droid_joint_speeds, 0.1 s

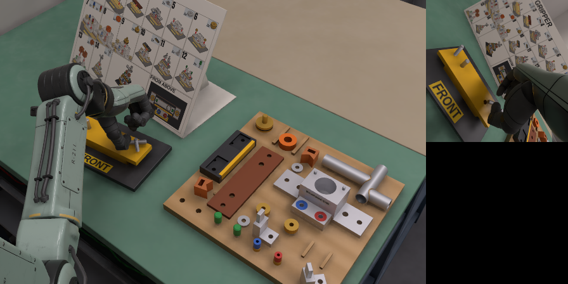R joints -23 13 94 -23 -75 11, 636 156 66, 3 -26 -96, 99 12 0, 9, tips 22 37 128, 24 76 130, 8 53 89, -14 48 80. Torso joints 778. Base. Camera 15 -265 819, 64 25 -73, 36 -93 -1

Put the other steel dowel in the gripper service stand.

[0.00, -0.06, -0.16, -0.02, 0.20, 0.09, 0.92, 0.000, 0.000, 0.000, 0.000, 0.000, 0.000, 0.000, 0.000, 0.000, 0.000, 0.000, 0.000, -0.001, 0.000, 0.000, 0.00]
